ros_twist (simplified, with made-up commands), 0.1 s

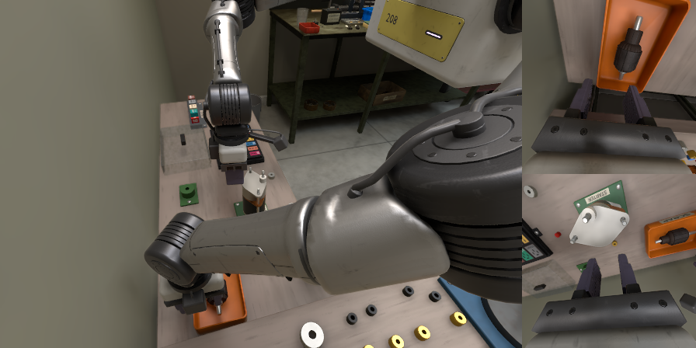R 476 47 190, 0 0 -100, 16 99 0, 30. L 589 264 102, 0 0 -100, -100 4 0, 50. Base. Camera 542 468 591, -21 -69 -69, -96 27 3

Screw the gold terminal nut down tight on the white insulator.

right_twist: {linear: {x: 0.168, y: -0.003, z: -0.172}, angular: {x: 0.08, y: -0.03, z: 0.47}}
right_gripper: {position: 0.030}
left_twist: {linear: {x: 0.000, y: 0.000, z: 0.000}, angular: {x: 0.00, y: 0.00, z: 0.00}}
left_gripper: {position: 0.050}
cmd_vel: {linear: {x: 0.000, y: 0.000}, angular: {z: 0.00}}
